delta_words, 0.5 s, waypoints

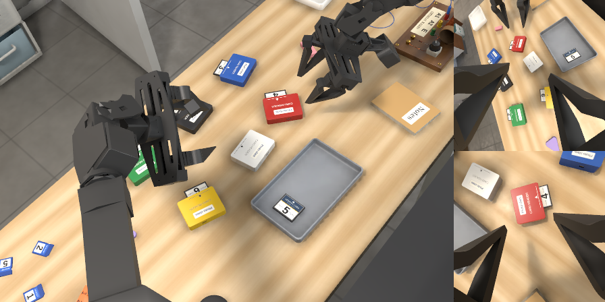R 71 726 635, -51 86 -6, -13 -1 99, 66. L -101 598 453, 49 73 49, 14 49 -86, 56. Camera 790, -9 82 56, 99 11 0

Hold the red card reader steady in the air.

R left 6 down 24 near 1 cw 1 tipright 2 L right 0 tipaway 0 close 1
